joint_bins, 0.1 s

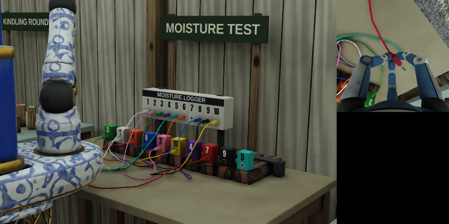R joints -44 26 4 127 -4 27 -50, 308 265 889, 1 1 -100, -18 98 1, 9, tips 0 -11 145, 14 9 146, -10 3 144. Torso joints 564. Base. Camera -895 -1265 1364, 75 64 -18, 65 -76 1

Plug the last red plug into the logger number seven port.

136 122 124 128 130 133 127 0 128 128 128 128 128 128 128 128 128 128 128 128 128
